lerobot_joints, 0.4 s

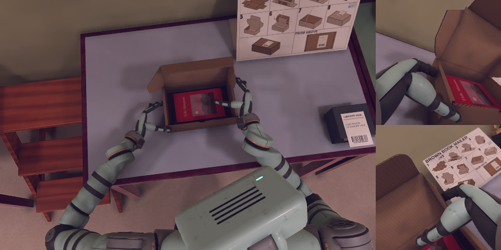R joints 28 11 -29 120 -2 -66 132, 548 -20 157, 61 76 -24, 78 -62 0, 81, tips 13 -10 103, 17 91 103, 3 90 105. L joints 11 53 -20 118 45 -20 91, 499 184 70, 28 -90 -34, -96 -29 0, 81, tips 13 11 103, 18 -89 104, 4 -90 105. Torso joints 177. Base. Camera 135 84 1084, 31 2 -95, -3 -100 -3
{"right_j1.pos": 27.7, "right_j2.pos": 10.8, "right_j3.pos": -28.8, "right_j4.pos": 120.2, "right_j5.pos": -1.6, "right_j6.pos": -66.3, "right_j7.pos": 131.7, "right_grip.pos": 100, "right_thumb_x.pos": 13.0, "right_thumb_y.pos": -10.1, "right_thumb_z.pos": 103.1, "right_index_x.pos": 17.1, "right_index_y.pos": 91.1, "right_index_z.pos": 103.4, "right_middle_x.pos": 3.4, "right_middle_y.pos": 90.4, "right_middle_z.pos": 105.0, "left_j1.pos": 11.2, "left_j2.pos": 52.7, "left_j3.pos": -19.7, "left_j4.pos": 117.8, "left_j5.pos": 44.5, "left_j6.pos": -20.4, "left_j7.pos": 91.2, "left_grip.pos": 100, "left_thumb_x.pos": 12.7, "left_thumb_y.pos": 10.6, "left_thumb_z.pos": 103.2, "left_index_x.pos": 17.8, "left_index_y.pos": -89.2, "left_index_z.pos": 104.2, "left_middle_x.pos": 3.8, "left_middle_y.pos": -89.7, "left_middle_z.pos": 105.4, "t1.pos": 177.3, "forward.pos": 0.0, "left.pos": 0.0, "turn_left.pos": 0.0}

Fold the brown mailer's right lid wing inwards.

{"right_j1.pos": 32.0, "right_j2.pos": 31.8, "right_j3.pos": -24.2, "right_j4.pos": 121.5, "right_j5.pos": 25.3, "right_j6.pos": -57.8, "right_j7.pos": 123.9, "right_grip.pos": 100, "right_thumb_x.pos": 13.3, "right_thumb_y.pos": -10.1, "right_thumb_z.pos": 103.3, "right_index_x.pos": 17.7, "right_index_y.pos": 86.8, "right_index_z.pos": 104.9, "right_middle_x.pos": 3.5, "right_middle_y.pos": 89.2, "right_middle_z.pos": 105.1, "left_j1.pos": 11.2, "left_j2.pos": 52.7, "left_j3.pos": -19.8, "left_j4.pos": 117.7, "left_j5.pos": 44.6, "left_j6.pos": -20.2, "left_j7.pos": 91.1, "left_grip.pos": 99, "left_thumb_x.pos": 12.7, "left_thumb_y.pos": 10.9, "left_thumb_z.pos": 103.6, "left_index_x.pos": 17.9, "left_index_y.pos": -88.8, "left_index_z.pos": 104.5, "left_middle_x.pos": 3.0, "left_middle_y.pos": -89.9, "left_middle_z.pos": 105.6, "t1.pos": 177.8, "forward.pos": 0.1, "left.pos": -0.1, "turn_left.pos": 0.0}
